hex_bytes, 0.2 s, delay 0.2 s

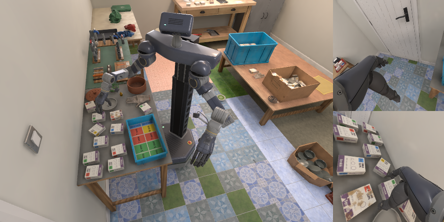R -453 958 885, 0 100 1, -56 1 -83, 86, tips 15 -4 124, 23 95 127, 6 98 125, -10 40 66, -21 39 60. L 166 805 432, -18 98 0, 39 7 92, 96, tips 15 12 123, 21 -106 124, 4 -106 125, -13 -107 122, -28 -104 102. Base. Camera 1070, 1 74 67, 100 -1 0

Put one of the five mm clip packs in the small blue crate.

74286E8388157FE65A27C80186180680180E8137FF7C88008028097E88018017E0800800800800800800000800800800800800800800800800800800800800800800800800800
